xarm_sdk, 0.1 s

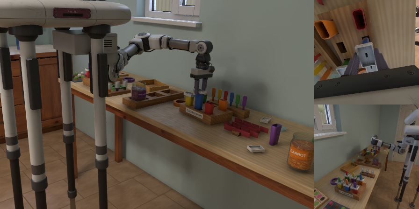R 662 -219 1004, 0 1 -100, -99 11 0, 37. Base. Camera -494 -1172 1407, 64 70 -31, 75 -66 4
arm.set_servo_cartesian([662.1, -218.8, 1003.8, 179.7, 0.5, -96.2])
arm.set_gripper_position(288)
base.move(0.0, 0.0, 0.0)

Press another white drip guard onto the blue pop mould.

arm.set_servo_cartesian([662.1, -218.9, 998.1, 179.8, 0.5, -96.2])
arm.set_gripper_position(219)
base.move(0.1, 0.0, 0.0)
